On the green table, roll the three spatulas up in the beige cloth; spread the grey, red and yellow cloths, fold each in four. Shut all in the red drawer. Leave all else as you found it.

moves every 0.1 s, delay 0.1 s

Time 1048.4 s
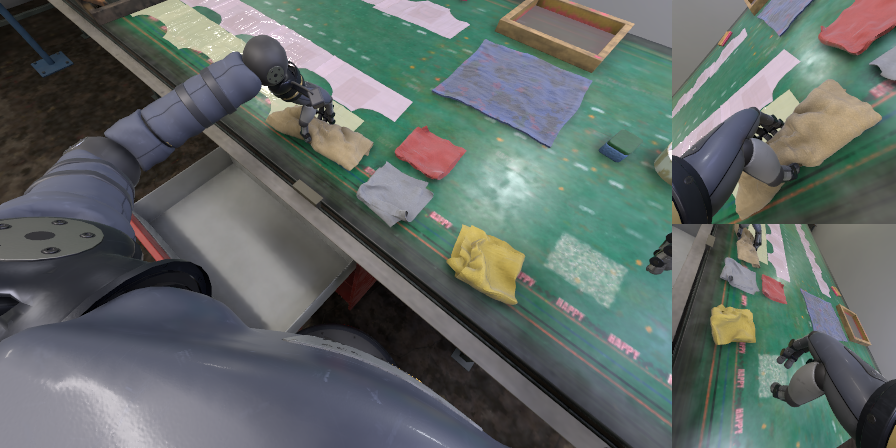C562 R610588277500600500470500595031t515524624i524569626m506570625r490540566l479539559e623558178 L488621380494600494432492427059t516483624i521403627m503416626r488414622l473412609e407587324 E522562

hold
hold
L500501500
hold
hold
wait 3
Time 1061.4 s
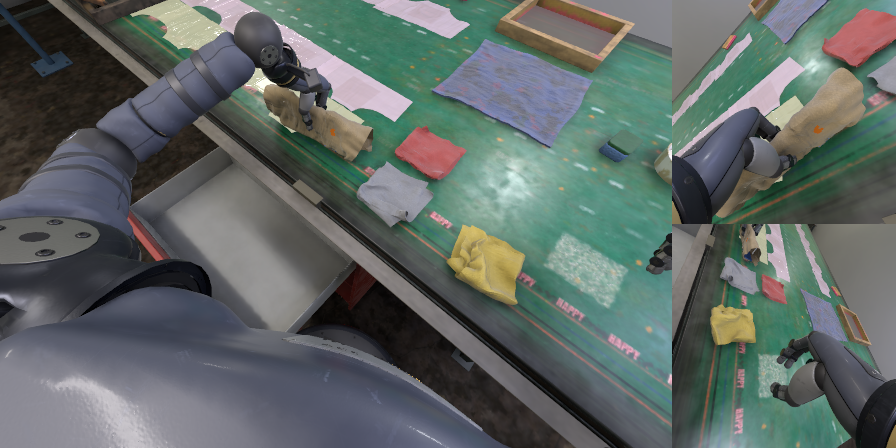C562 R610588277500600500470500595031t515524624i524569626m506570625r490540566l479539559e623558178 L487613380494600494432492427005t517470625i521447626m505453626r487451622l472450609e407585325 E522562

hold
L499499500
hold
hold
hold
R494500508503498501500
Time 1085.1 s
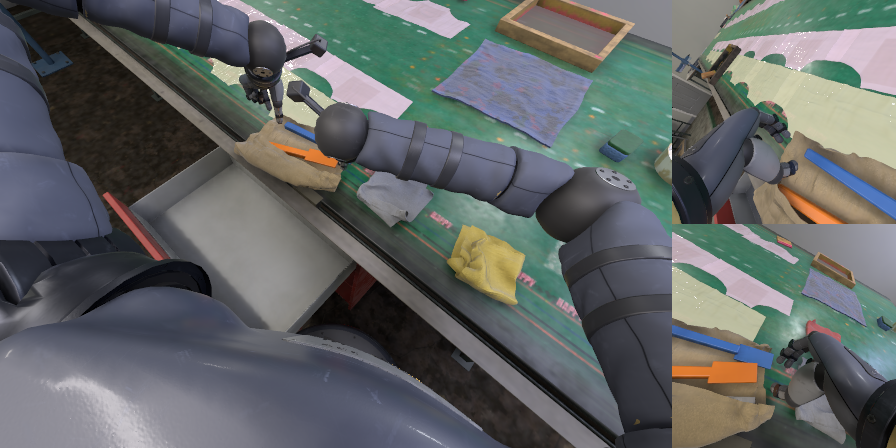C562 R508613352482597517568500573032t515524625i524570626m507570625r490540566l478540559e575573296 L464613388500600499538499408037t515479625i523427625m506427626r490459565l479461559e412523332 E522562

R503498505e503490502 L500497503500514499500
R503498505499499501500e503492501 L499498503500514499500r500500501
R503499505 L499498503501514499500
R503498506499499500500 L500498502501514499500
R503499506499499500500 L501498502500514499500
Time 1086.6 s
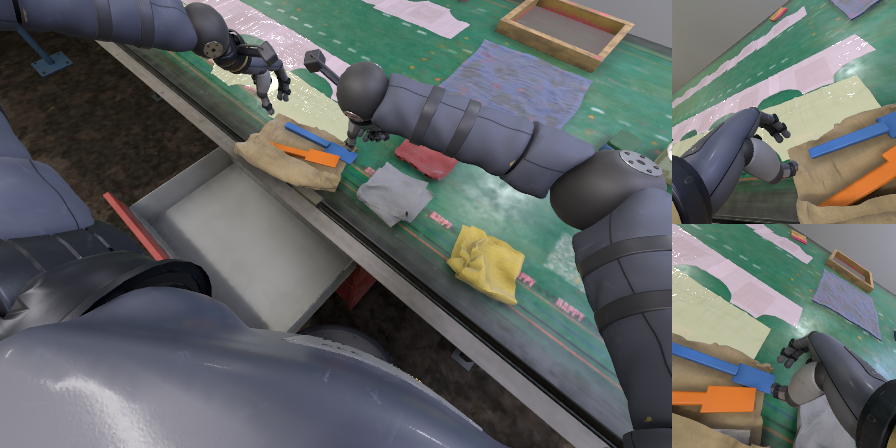C562 R511612364478597507562508578032t515524625i524571625m507570625r490540566l479539560e575567298 L465611393506600496454500411038t515479625i523427625m506427626r490460566l479461559e399525324 E522562

R499500511497497502500e497494502 L501500503499516498500
R499500509497498501500e495490503 L501500502499513499500e499511502
R499499506e497492502 L501500501500509499500
hold
hold
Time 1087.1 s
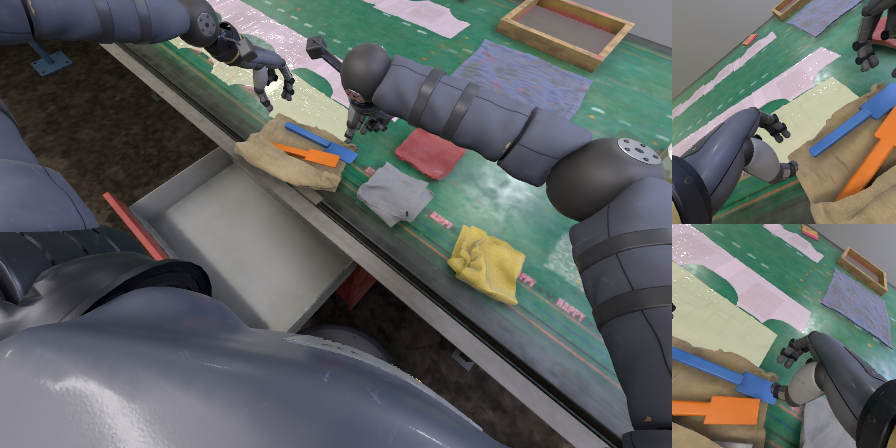C562 R510612369475597502558513580032t515524625i524571625m507570625r490540566l479539560e573564299 L465611394508599493432500426038t515479625i523427625m506427626r490460566l479461559e397532325 E522562

hold
hold
R505496497501499500500 L502498499t500499500i500501500m500501500e503494501
R510492493502498501500 L504496497500499501500e505489501
R515488490503497501500 L508495495500498501500e507486501
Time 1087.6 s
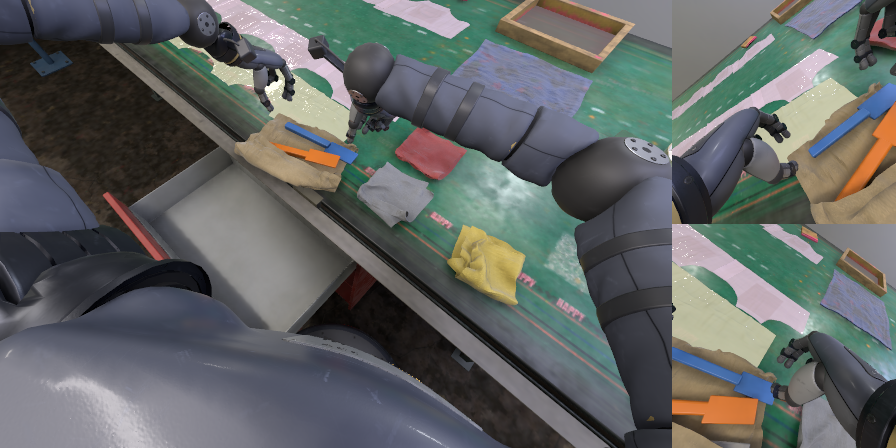C562 R512610367475597503557512581032t515524625i524571625m507570625r490540566l479539560e577563298 L466610393508599493432500426037t515479625i523428625m506427626r490460566l479461559e398530325 E522562

R518487488504496501500 L509495493501497501500e507487501
R519486487504496501500 L510495493501497502500
R518487487504496502500 L510497492501497502500
R518489488503495502500 L511498492501497501500
R518491489503495501500 L512499491501497501500
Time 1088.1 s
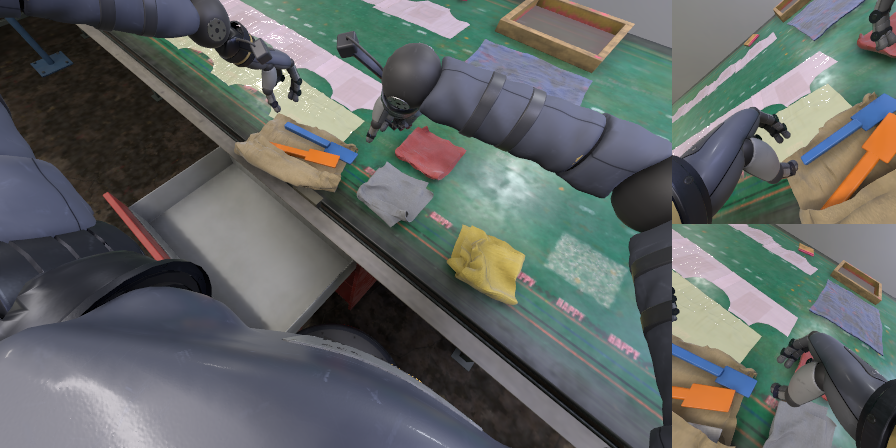C562 R521604362472596508551507586032t515524625i524571625m507570625r490540566l479539560e589562293 L471608390506600495436500423036t515479625i523428625m506428626r490460566l479461559e402523325 E522562

R517492490503495501500 L513500490501498502500
R517494489502494501500 L514500490501498502500
R518495489502493501500 L517501487501497502500e525479503
R519495489503493500500 L520504483501496502500e517491504
R518495489503493500500 L522507482501496502500e504507507
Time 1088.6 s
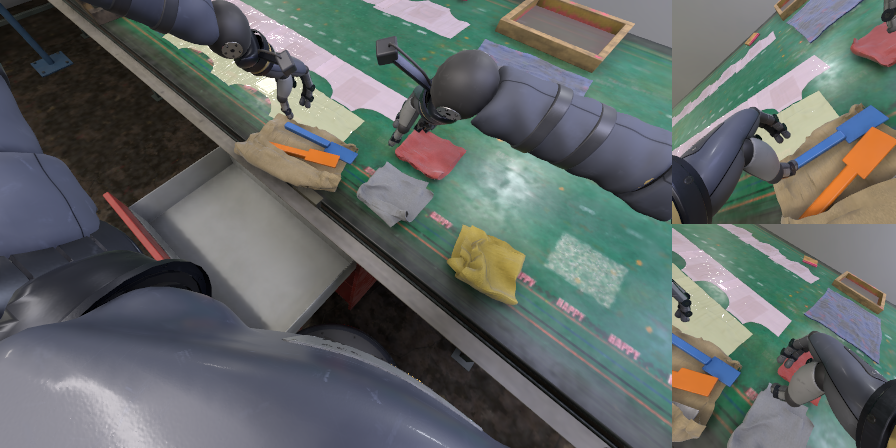C562 R531600356469595510541503591032t515524625i524571625m507570625r490540566l479539560e602562285 L479608384502600498440499420036t515479625i523428625m506428626r490460566l479461559e413511327 E522562

R516496489503493501500 L522509483501497501500
R513498492502494501500 L518510487501497501500
R510499494501495500500 L513512490501498501500
R506499497 L508516495
L502519498
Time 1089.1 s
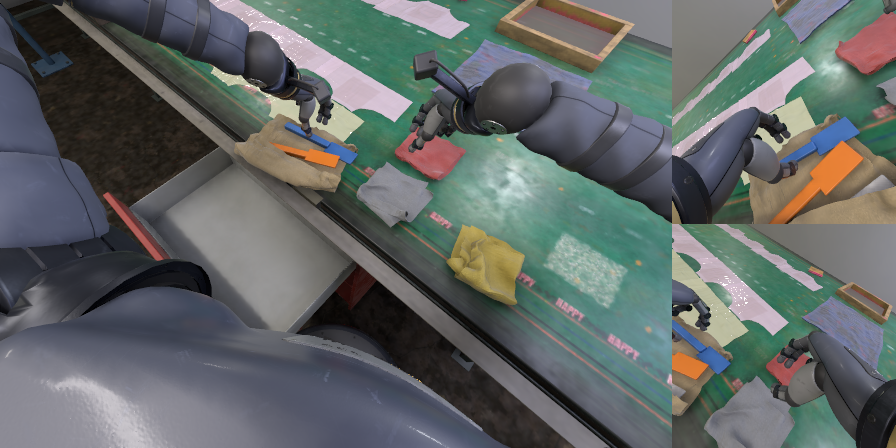C562 R538598351468594511531500595032t515524625i524571625m507570625r490540566l479539560e612563276 L488615376500600499444499417036t515479625i523428625m506428626r490460566l479461559e415517331 E522562

L499518500e503511506
R500500500 L499515500e504508505
L500508500
L500502500
hold
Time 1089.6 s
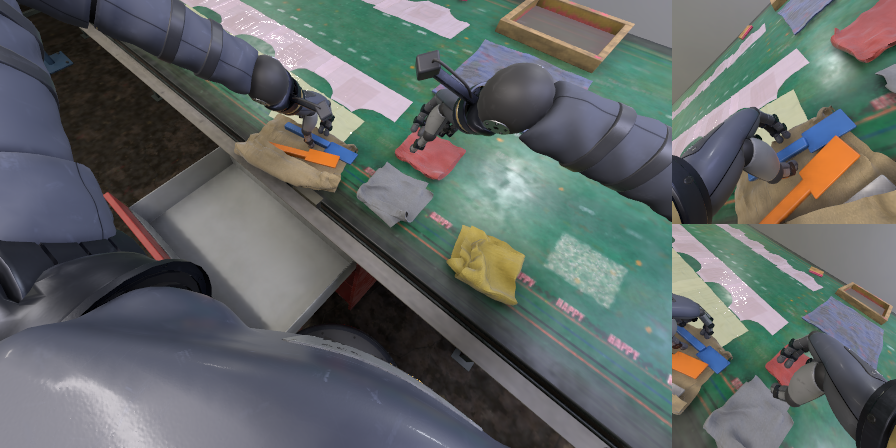C562 R538598351468594511531500595032t515524625i524571625m507570625r490540566l479539560e613563276 L488622376500600499444499417036t515479625i523428625m506428626r490460566l479461559e416523334 E522562

hold
Lt500495500i500503500m500505500
Lt500494500i500504500
R500500500 Lt500494500i500504500m500506500
Lt500495500i500504500m500506500
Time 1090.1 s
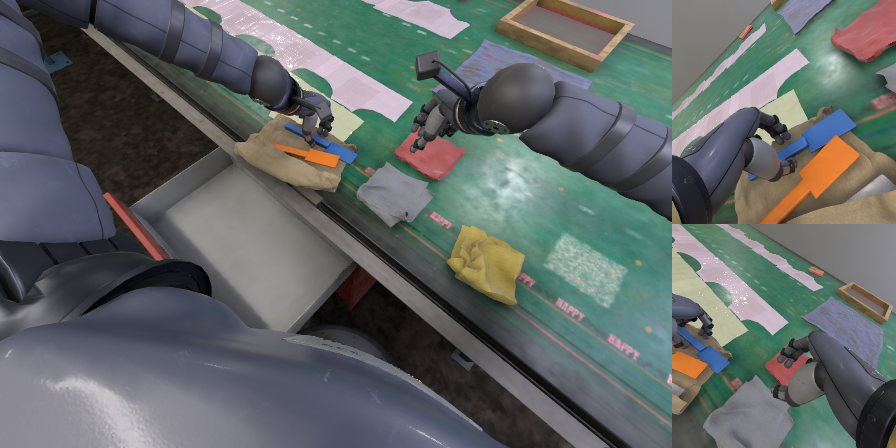C562 R538598351468594510531500595032t515524625i524571625m507570625r490540566l479539560e613563276 L488622376500600499444499417028t515474625i523431625m506432626r490460566l479461559e416523334 E522562

Lt500495500i500504500m500506500
Lt500495500i500504501m500506500
Lt500494499i500504500m500506499
Lt500500499i500505500m500501500
Li500506499
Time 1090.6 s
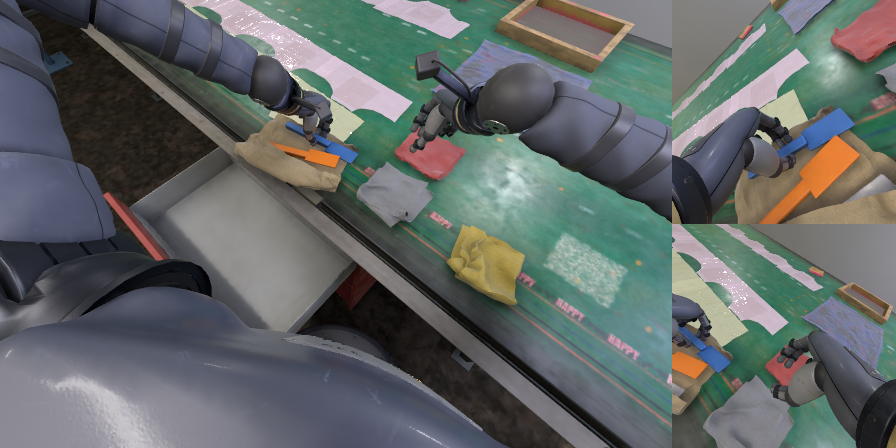C562 R538598351468594511531500595032t515524625i524571625m507570625r490540566l479539560e613563276 L488622376500600499444499417016t515469625i523437626m506439626r490460566l479461559e416523334 E522562

Li500505500
Lt500498500i500501500m500502499
Lt501493499i500502499m500504498r500500499
Lt501489497i499504498m500506497r500500497l500500498
Lt501487497i499505498l501500497
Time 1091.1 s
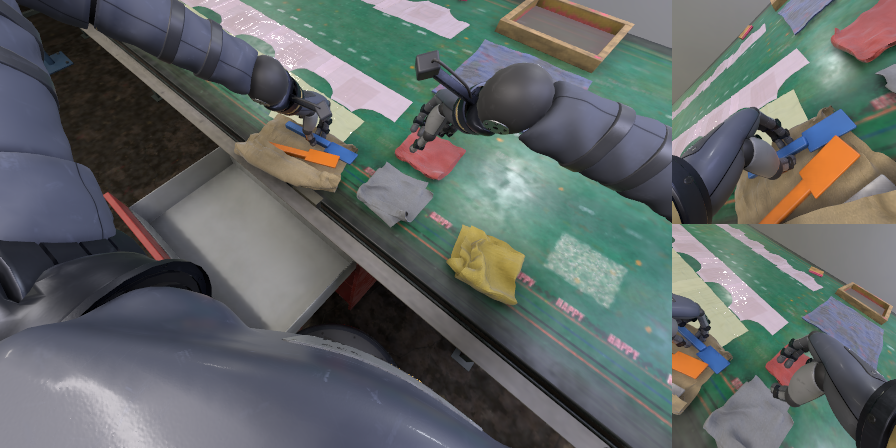C562 R538598351468594510531500595032t515524625i524571625m507570625r490540566l479539560e613563276 L488622376500600499444499417015t515470625i524440625m506440625r490460566l479461559e416523334 E522562

Lt501488497r500500497
Li499505498m499506498r500500497l501499497
hold
Lr500500497l500500498
Lr499500497l500500498
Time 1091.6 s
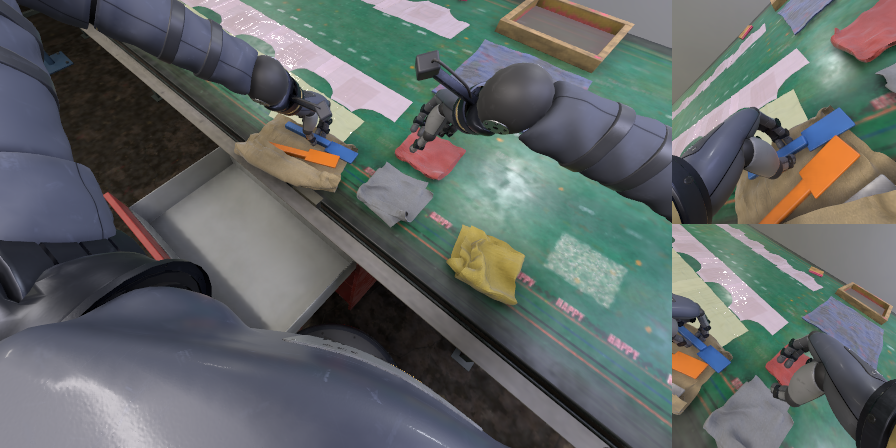C562 R538598351468594510531500595032t515524625i524571625m507570625r490540566l479539560e613563276 L488622376500600499444499417014t515469624i523440625m506440625r491460561l479460555e416523334 E522562

hold
Lr500499497l500499498
hold
hold
Lt500489497r499499499l500499499
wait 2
L499498499500499500500r500498499
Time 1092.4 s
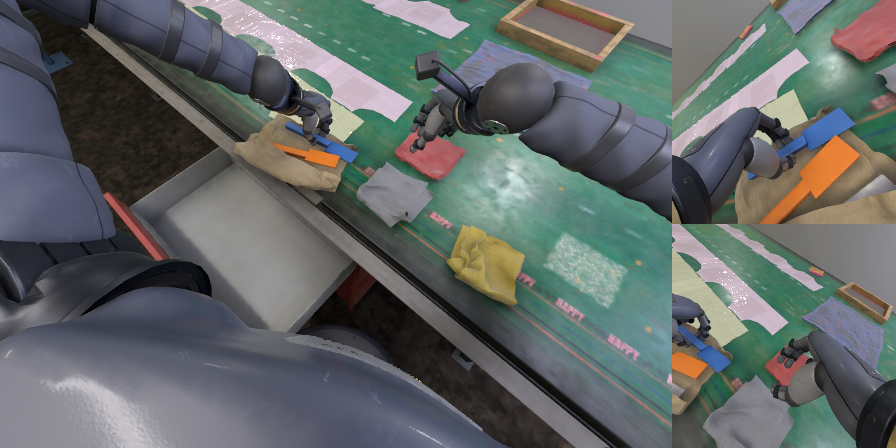C562 R538598351468594510531500595032t515524625i524571625m507570625r490540566l479539560e613563276 L488622376500600499444499417014t515469624i523440625m506441625r490458557l478458551e416523334 E522562

L498497499
L496497499501499500500
L494498498501498500500
L492499498500498500500
L492500498500497500500
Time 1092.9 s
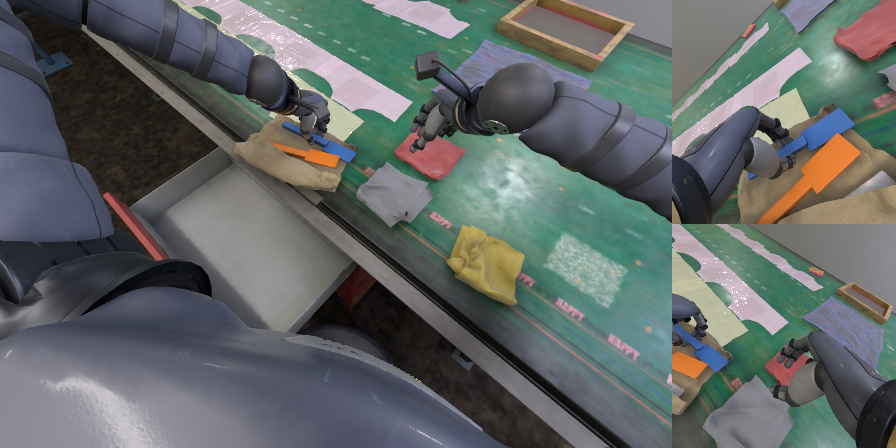C562 R538598351468594510531500595032t515524625i524571625m507570625r490540566l479539560e613563276 L487621376500600500446500416014t515469624i523440625m506440625r490457556l478458551e414523333 E522562

L492500497500496500500
L492500496500496500500
L492500496500497500500
L493500496500497500500
L493500497500496500500
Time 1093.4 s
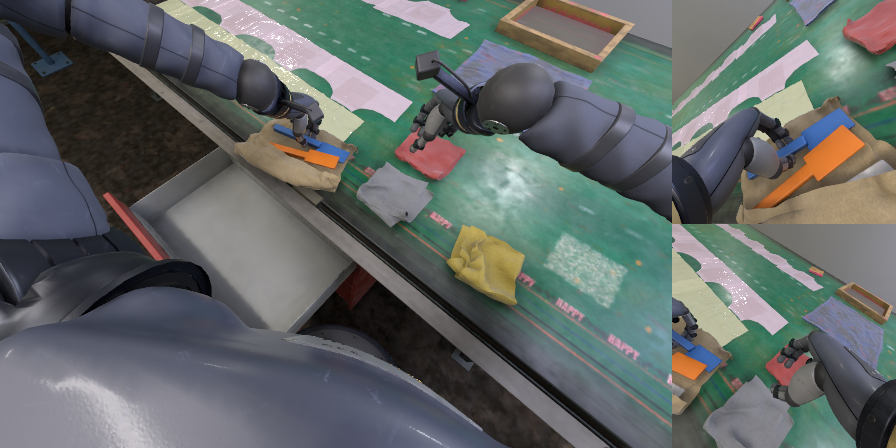C562 R538598351468594510531500595032t515524625i524571625m507570625r490540566l479539560e613563276 L482621374500600500452500412014t515469624i523440625m506440625r490457556l478458551e409524331 E522562

L494501496500496500500
L494501496
L496501497499498500500
hold
hold
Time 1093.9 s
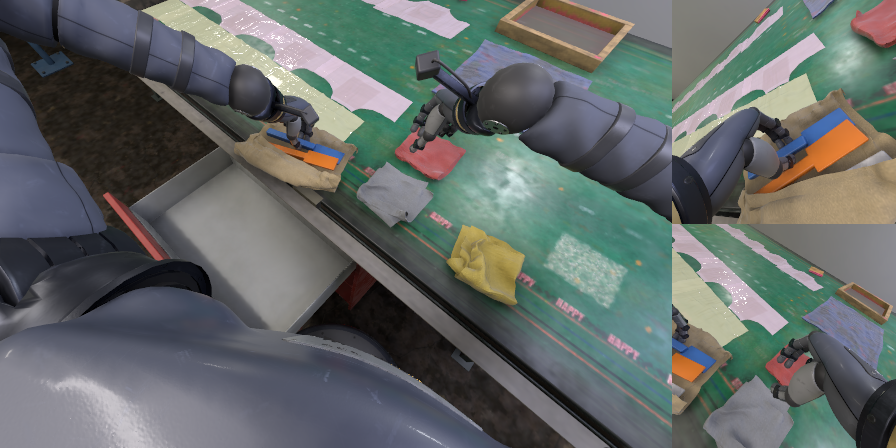C562 R538598351468594510531500595032t515524625i524571625m507570625r490540566l479539560e613563276 L479622373500600500457500410014t515469624i523440625m506440625r490457556l478458551e407525330 E522562

L500500500
hold
Lt500491497i500503499m500504498
Lt500497500i500501500m500501500
Lt500501500i500499500m500499500
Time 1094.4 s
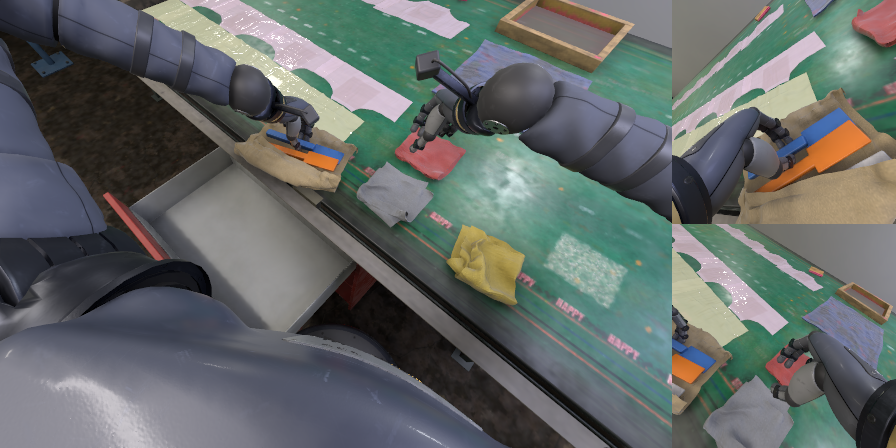C562 R538598351468594510531500595032t515524625i524571625m507570625r490540566l479539560e613563276 L479622372500600500457500410014t515469624i524440625m506440625r490457556l478458551e407525330 E522562

Lt500502500i500498500m500498500
Lt500503500i500497500m500497500
Lt500503500i500497500m500497500
hold
hold
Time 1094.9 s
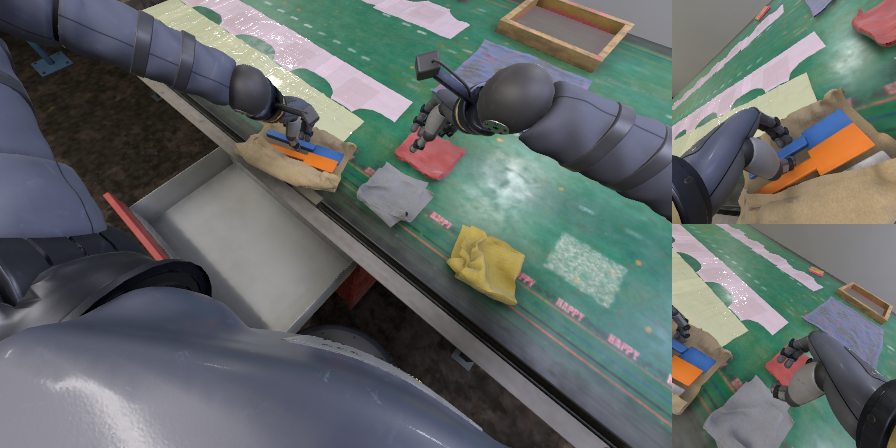C562 R538598351468594511531500595032t515524625i524571625m507570625r490540566l479539560e613563276 L479622372500600500457500410021t515473625i524436625m506436626r490457556l478458551e407525330 E522562

hold
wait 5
R500500500500500501500 L500493500501501500500
R499500501 L500485500
R496499502 L499481501500502500500t500499500m500499500r500501502l500501501
R493500503e495497506 L498482504500503500500i500499500r500502506l500501503
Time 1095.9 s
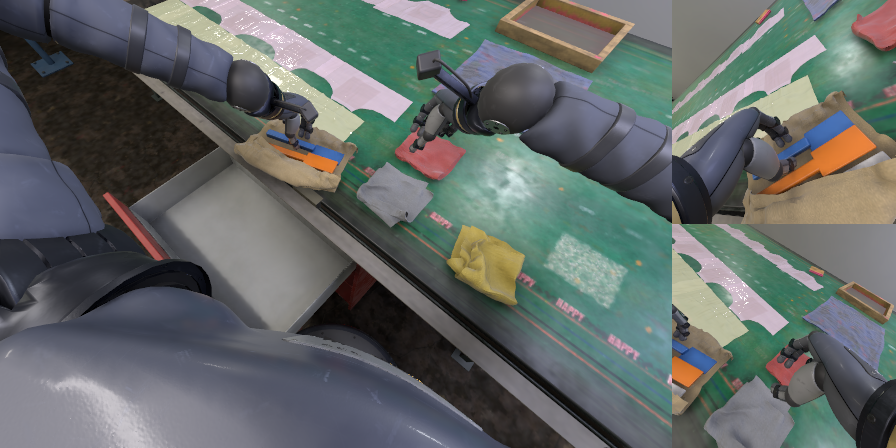C562 R538598351467594510531500595032t515524625i524571625m507570625r490540566l479539560e613563276 L479619372500600500457500410023t515473625i524436625m506436626r490457556l478458551e406523329 E522562

R489501507500501499500e490496511 L495486508500503499500m500499500r500501504l500501503
R484503511499503498500 L491490512499503498500i500499500m500499500r500503504l501501506
R478504514499506497500 L487492516498504498500r500502504l500500503
R475505515499507496500 L484493518498504498500l500500503
R474506515499507496500 L484495519499504498500l500500502
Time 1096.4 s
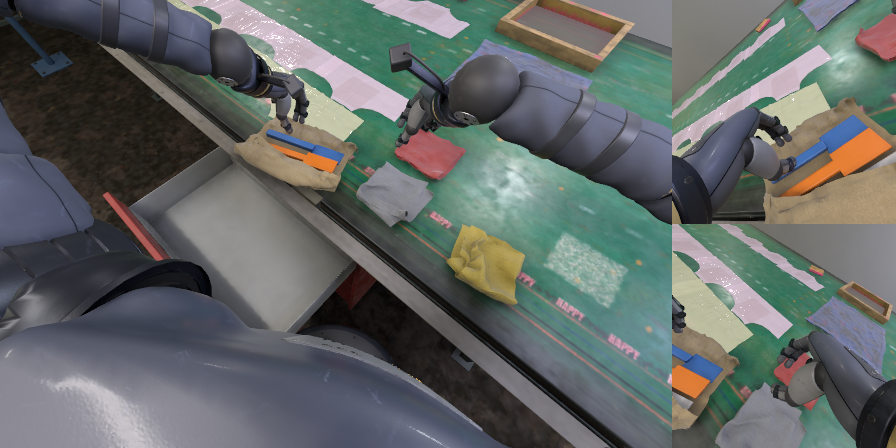C562 R531599356470595511535500594032t515524625i524571625m507570625r490540566l479539560e605562283 L475611378502600499451500413023t515472625i524435625m506434626r490460562l478460557e404517325 E522562

R474508515498508496500 L485496519499503498500r500500502e505491498
R476509514498507496500 L487497517499503498500e502498500
R478509512498506496500 L490499514499503498500r500499501l501501501e495506500
R480511511499506495500 L492502511r500499501
R481513510499506495500e468499512 L493505509500502499500
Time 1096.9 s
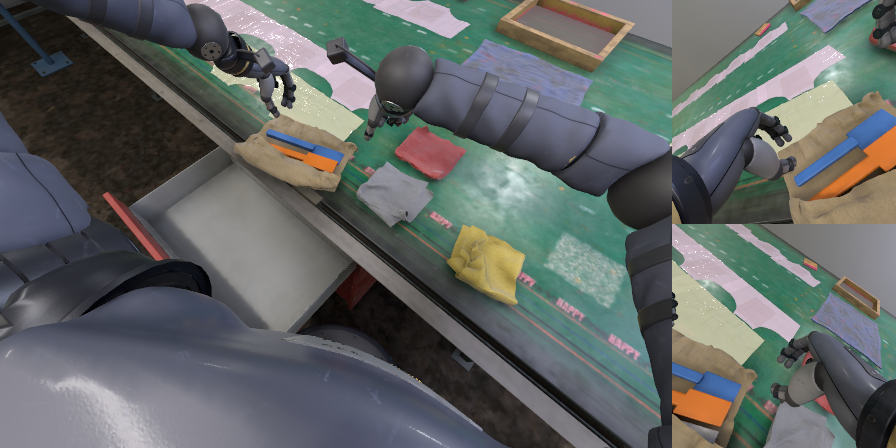C562 R518604364479597510547501588032t515524625i524571625m507570625r490540566l479539560e586562295 L468609387506600496445500416023t515472625i524435625m506434626r490460566l478460559e405514324 E522562

R482516509498505495500 L494508508
R483518509498505495500 L495509508501501499500
R486516507498504496500 L497508506
R490511505499503497500 L499506503
R495506502 L500503501
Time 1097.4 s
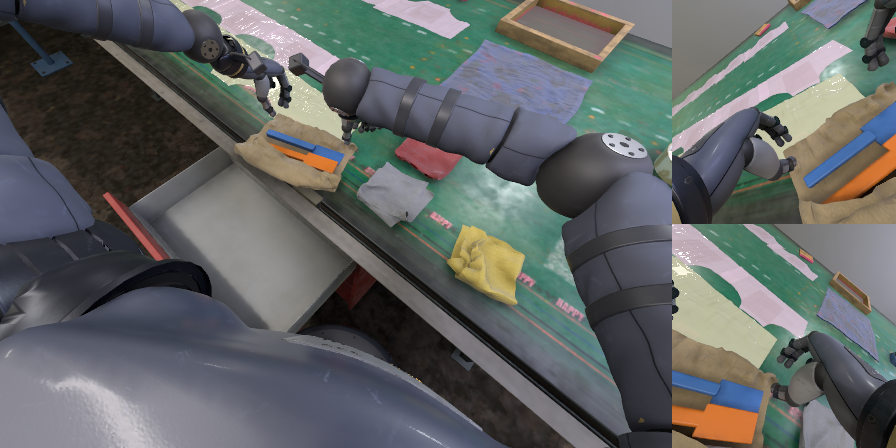C562 R508613369489599508556499583032t515524625i524571625m507570625r490540566l479539560e569563300 L465614392508600497443502418023t515472625i524435625m506434626r490460566l479461560e402522325 E522562

L500501500
hold
hold
R500502501 L500502500500500499500t500504500i500496500m500496500
R500504501 L500504500t500506500i500493500m500494500
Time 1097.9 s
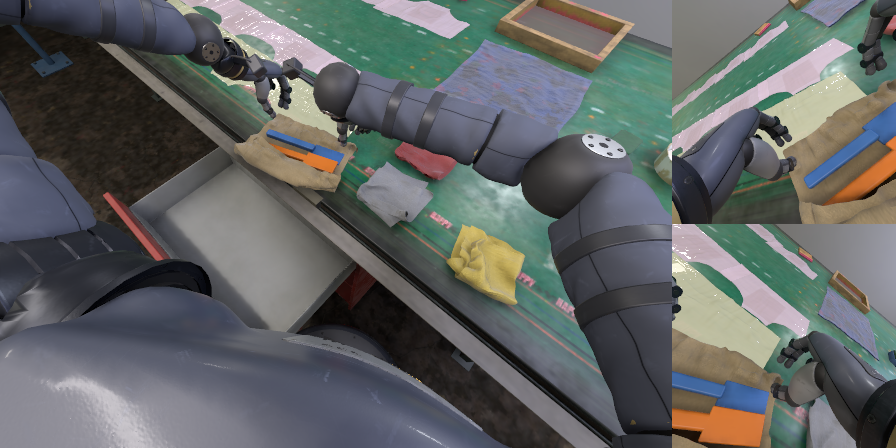C562 R507614370490599508557499582032t515524625i524571625m507570625r490540566l479539560e566564301 L465614392508600497444502417023t515472625i524435625m506434626r490460566l479461560e402523325 E522562

R500506501 L500506500499500499500
R501507502501499501500 L501506500499499499500i500497500
R501508502 L501507501499499498500
R501507502501499501500 L501508501499499498500
R500507502 L500508500499499498500
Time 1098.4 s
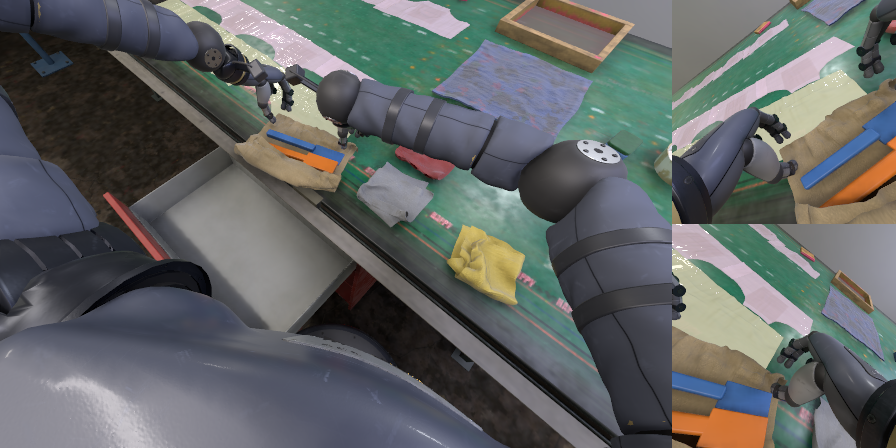C562 R507618371489599509556498583032t515524625i524571625m507570625r490540566l479539560e566566300 L465618392510599496444502417035t515478625i524428625m506428626r490460566l479461560e402526326 E522562

R500508502 L500507500499499499500
R500507501500499501500 L500506500499499499500
R500504500 L501504500
R501502500501499500500 L500502500
R500500500
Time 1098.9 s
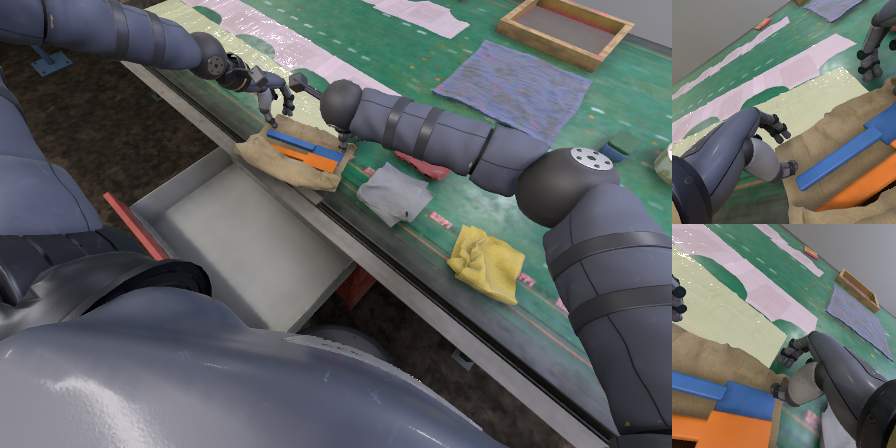C562 R507622372488599509555499584032t515524625i524571625m507570625r490540566l479539560e566568300 L465621393513599494446502416035t515478625i524428625m506428626r490460566l479461560e402528327 E522562

hold
L500500500
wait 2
R500501500
R500502500 L501501500
R500503500 L501502500
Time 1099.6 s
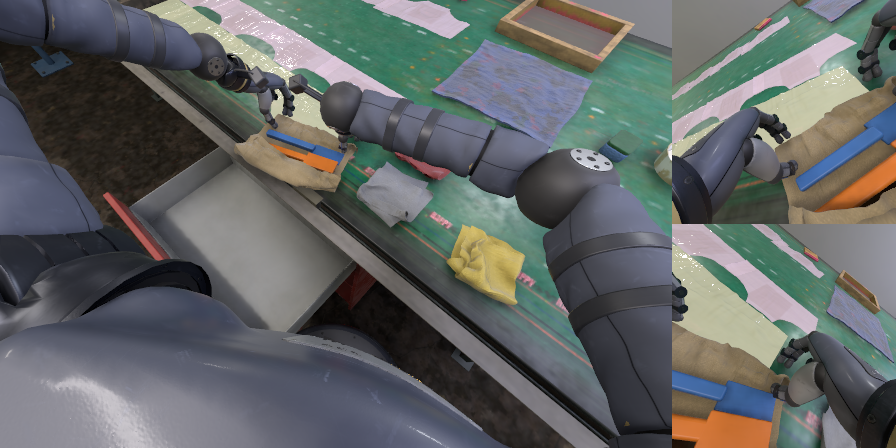C562 R507622372488599510554498584032t515524625i524571625m507570625r490540566l479539560e566569300 L465622393513599494446502416035t515478625i524428625m506428626r490460566l479461560e402529328 E522562

R499503500
R499503500 L500501499
Rt501500500
R500504500 L500502500
hold
Rt501499500
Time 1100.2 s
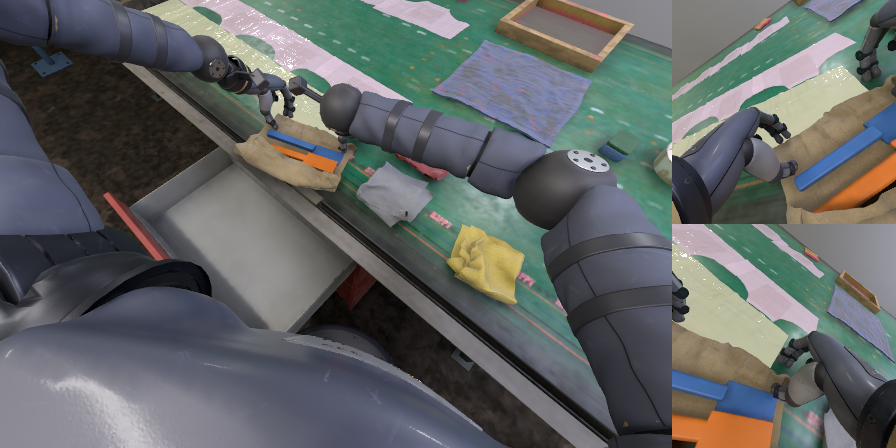C562 R507622372488599510554498584032t514523624i524571625m506570625r490540566l479539560e566569300 L465622393513599494446502416035t515478624i524428625m506428625r490460566l479461560e402529328 E522562

hold
Lt501500500
Rt502499500
hold
R499504500t501504500i500495500m500496500 Lt501494500i500508500m500505500
R499504499 L499503499i500510500
R498504498i500495500 Li500505500m500505500
Rt500505500i500495500m500495500 L498503498t500494500i500504500m500506500
R498504498 Lm500506500
R498505498t500505500 L498503498t500495500
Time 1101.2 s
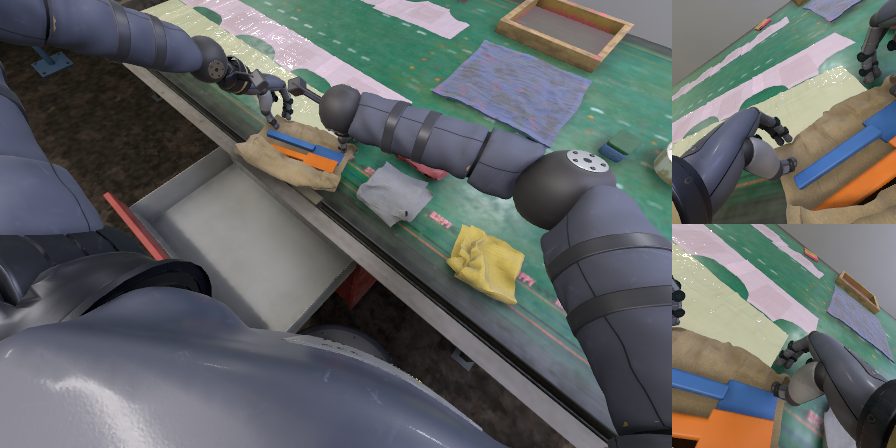C562 R507622372488599511554497584025t515526625i524564625m507568625r490540566l479539560e566569300 L465622392513599495446503416023t515473625i524437625m506433626r490460566l479461560e402528328 E522562

R498505498t500505500m500495500 L498504497t500492498i499504499m500505498r500500499l500500499
R498505497 L498504497t501486496i499508498m499509497r500500497l500500497
Rt501505498i500497499m499497499r500500499 Lt501486495m499509497
R498505498t501512496i499493498m499493497r500500497l500500498 Lt501492497m500506498r500500497l501500497
Rt502515495i499491498m499490497l501500497 Lt500499500i500501500m500502500r500500497l501499498
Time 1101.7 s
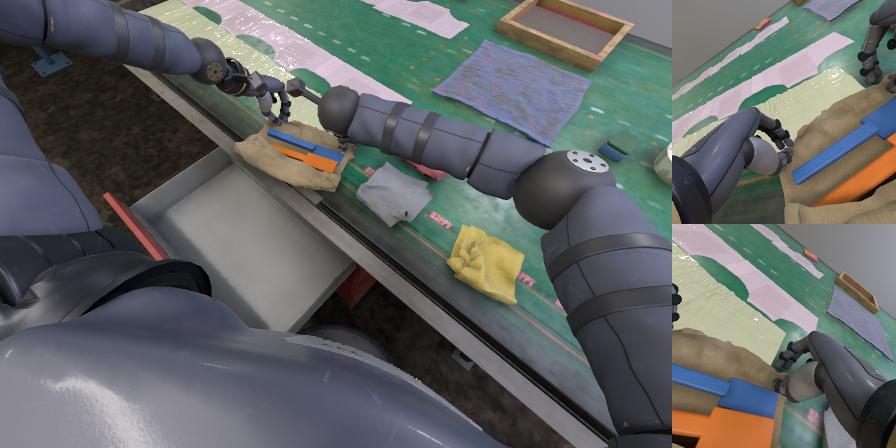C562 R506622371489599511554497584016t515532624i524560625m507567625r490540566l479539560e566569300 L465623392513599495446502416000t516458621i523445624m506441623r490460563l479461557e402528328 E522562

Rt501513496i499493498r500500497 Lt500504502i500499501m500500501r500500497l501499498
Rt500505498i499497499m500495499r500500497l501501497 L499501498t499505502m500499501r500500497l500500498
Rt500502500r500500497 Lr500499498l500500498
Rt500499501i500499500m500500501r500500497l500500498 Lt500503501l500499499
Rt500502500i500498500m500499501r500500497l500500498 Lt500499500i500501500m500502500r500499501l500500501
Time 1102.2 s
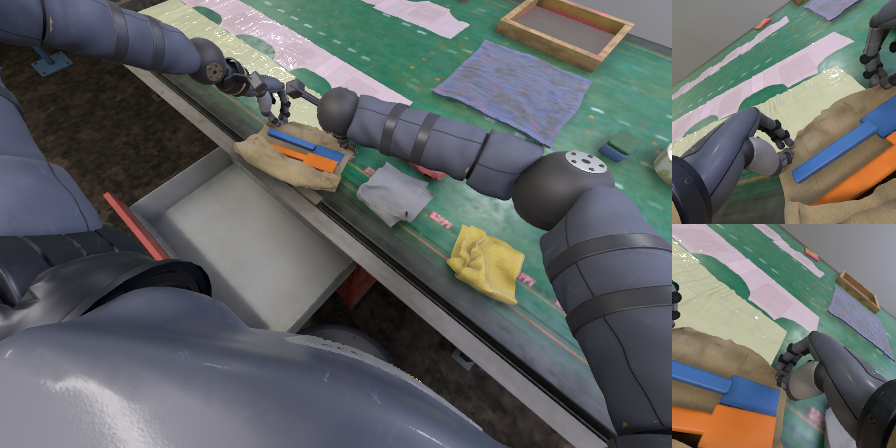C562 R506623371488599511554497584000t516542621i523555624m506559623r490540561l479540555e566570300 L465623391513599494446502416005t515462623i523444625m506440624r490459559l479460554e402528327 E522562

R499503499t501509497i499494498m500495499l500500498 Lt501492498i500505499m500505499l500500501
Rt501511496i499493498m500494498r500501497l500501498 L499503499t502485494i499508497m500508497r499499499l500500499
R499504498l500501498 Lt501486495i499507497m500508497r499499498
Rt501511496 L499503499r500499497l500499498
R499504499i499492498m499494499r500501499l500501499 Ll500499498
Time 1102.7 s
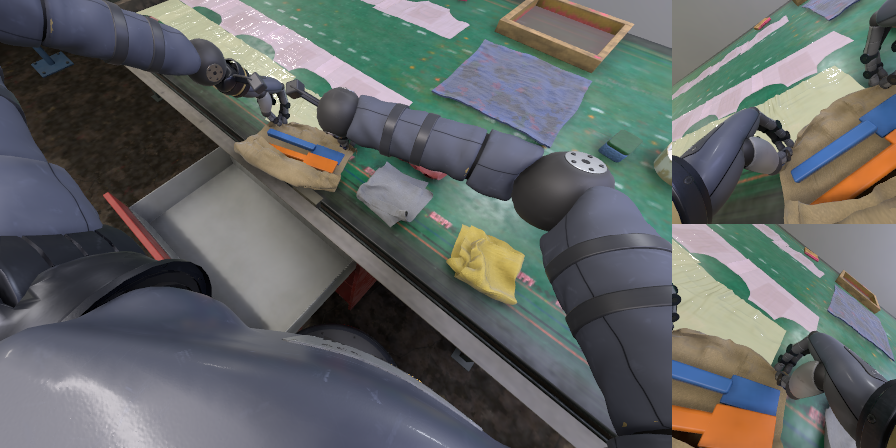C562 R506623371488599511554497584000t516542622i523555624m507558623r490541557l478541552e566570300 L464623391513599494446502416000t516457622i523446624m506445623r490458559l478460553e402528328 E522562

Ri499492497 L500503500i498507498m499505499r500499498
Rt501512495i498492497m499494498r500501499 Li498508497
Ri498492497m500493498r499501499 Lt502489495
L499503499t502488495m500505498
R499504498r500501499
L498504499
R498505498t501513495 L498503498
hold
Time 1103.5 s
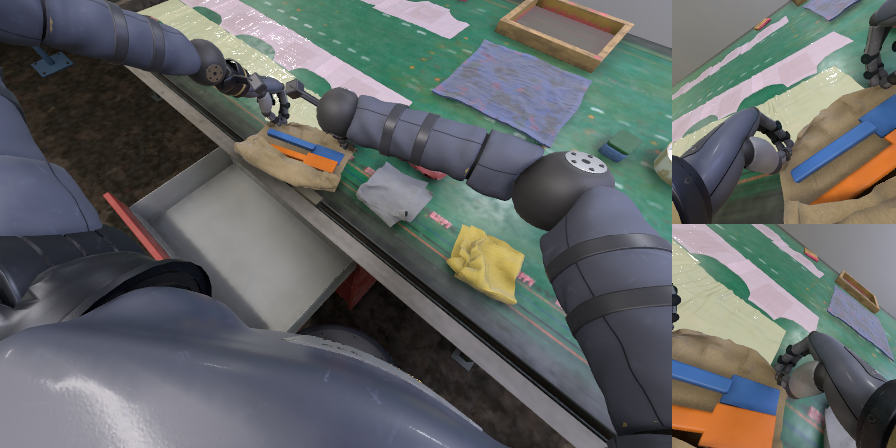C562 R506623371488599511554497584000t516542622i524554625m507557624r490543556l478542551e566570300 L464623391513599495446503416000t515457622i523446624m506445623r490457557l478459551e402528328 E522562

R499504498
Ri498491497
L499504499
hold
Rt501513495i498491496m499492497 L499503499
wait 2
R499503499 L499502499
R499502499 L500501500
R500500499 L500499500
